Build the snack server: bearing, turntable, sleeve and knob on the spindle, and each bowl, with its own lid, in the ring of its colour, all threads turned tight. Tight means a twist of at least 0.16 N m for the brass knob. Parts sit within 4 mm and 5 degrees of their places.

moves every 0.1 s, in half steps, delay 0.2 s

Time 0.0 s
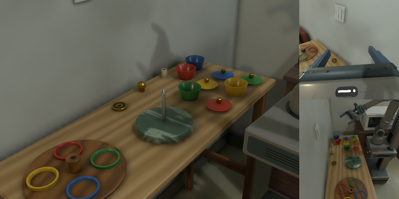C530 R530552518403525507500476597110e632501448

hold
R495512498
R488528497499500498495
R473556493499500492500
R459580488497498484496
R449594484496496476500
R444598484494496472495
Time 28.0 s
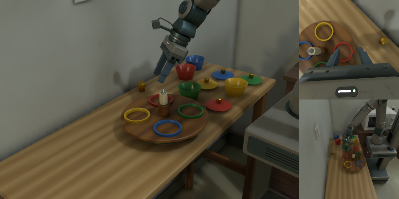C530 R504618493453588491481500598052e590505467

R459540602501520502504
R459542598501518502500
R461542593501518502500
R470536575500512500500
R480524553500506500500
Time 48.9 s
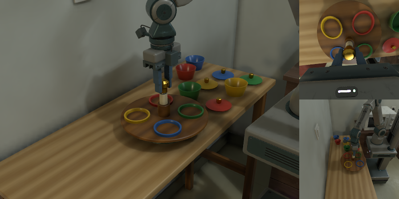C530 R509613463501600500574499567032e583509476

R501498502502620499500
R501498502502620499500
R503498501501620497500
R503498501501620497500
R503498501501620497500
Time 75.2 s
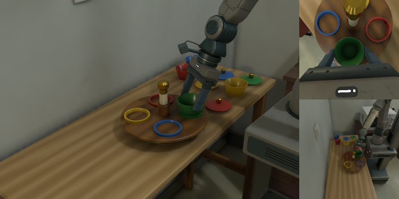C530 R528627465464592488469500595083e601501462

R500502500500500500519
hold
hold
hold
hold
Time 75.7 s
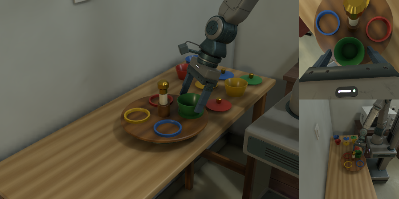C530 R528627465464592488469500595102e601502462

hold
R502476505
R507456516
R513452553500502500500
R513466591500504500500
R508482615500506500500
R506496620500506500500
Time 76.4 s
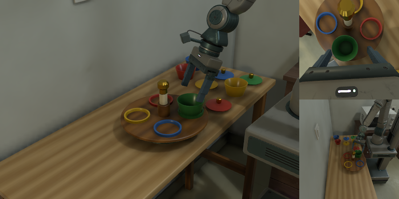C530 R530620471463592489469500595102e608500463

R507508622500506500500
R505512623501508502500
R505514621501508502500
R504518619501508502500e433520533
R505520621501506502500
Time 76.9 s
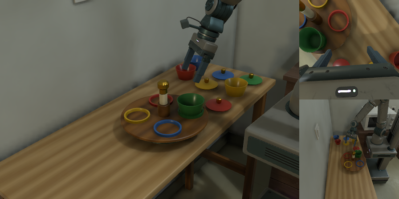C530 R532620502462592490475500597102e603501468

R504522619501506502500
R504522619501508502500
R502526620501508502500
R503528617501508502500
R505528612500506500500
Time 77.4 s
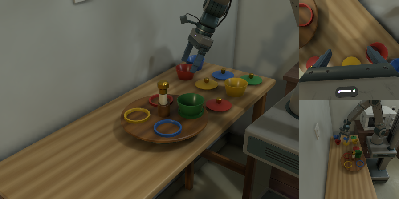C530 R533625532460591492481500598102e587508480

R503522589500504500500
R502518563
R502510532501502502500
hold
hold
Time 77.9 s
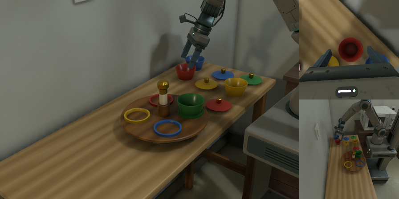C530 R534631555460591493484500599102e576518495

hold
hold
R497512499
R495524498
R494532496
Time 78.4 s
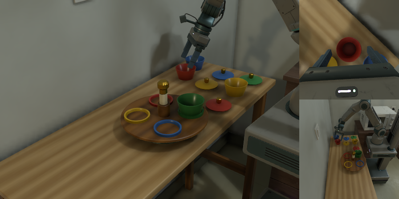C530 R534631555459591494485500599102e576518496

R495530498
R497524497
R497518499
R499510498
hold
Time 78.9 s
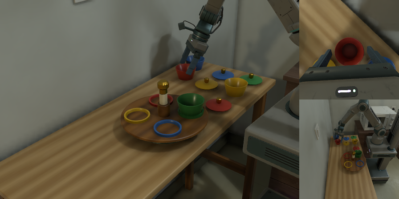C530 R532638554459591494485500599102e573521498

R500500500
R500500500500500500477
hold
hold
hold
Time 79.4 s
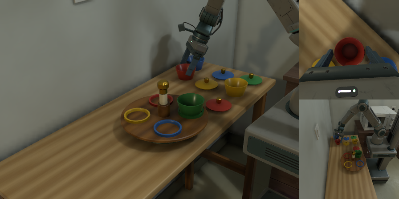C530 R532639554459591494485500599083e573522499

hold
R500500500500500500495
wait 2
R499476498500500500492
R496454491
R484436461500494500500
R474434428498488501500
R465442404498482501500
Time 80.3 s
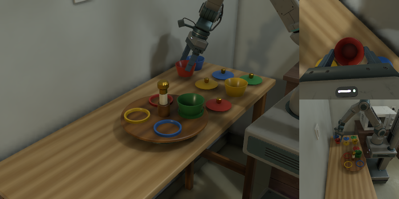C530 R532633553459591494485500599082e574520497

R463454394500480500500
R460466388499478498500
R458470387499476498500
R459476387498476501500
R459480387498478501500e514486454
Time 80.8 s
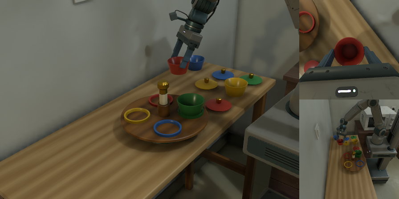C530 R523621528461591487469500595082e582510481

R460486384498478501500
R459488385500476500500
R460494388500478500500
R462498392498480501500
R468506411498486501500
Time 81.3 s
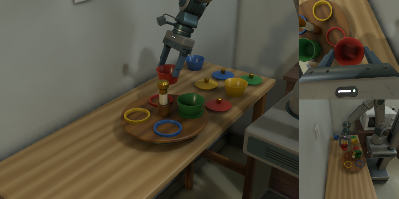C530 R512617499465591479450501587082e586507470

R477510440
R489506470
R497502488
hold
hold
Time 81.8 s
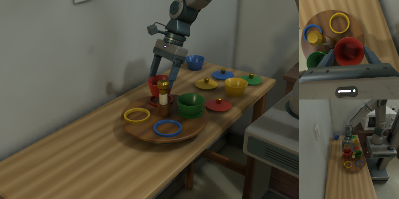C530 R506618482466591476443501582082e585507466

hold
R501514502
R500530504502498499500
R500536504
R502530504
R501522502
